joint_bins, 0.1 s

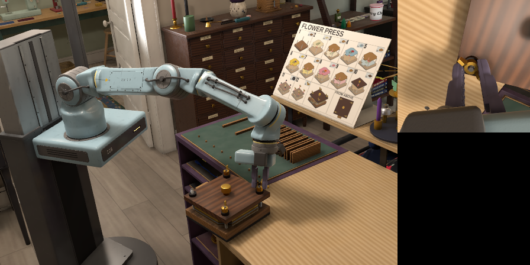R joints 2 78 -29 29 -13 85 53, 778 -165 102, 0 -31 -95, -100 -2 0, 17. Torso joints 569. Base. Camera 1143 -1207 788, -42 80 -42, 90 42 -10

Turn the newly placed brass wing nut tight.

128 126 129 131 129 125 127 3 128 128 128 128
